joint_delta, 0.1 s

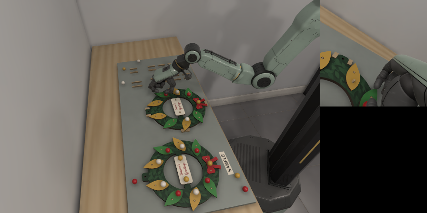R joints -12 14 101 1 -74 -1, 662 143 906, 6 1 -100, 97 23 7, 13, tips 22 34 129, 23 79 131, 8 53 90, -13 48 80. Torso joints 688. Base. Camera 410 901 1636, 23 -65 -72, -95 -30 -3

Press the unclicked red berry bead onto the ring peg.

R478487545489469516502t501498502i500500500m499500500r500500500
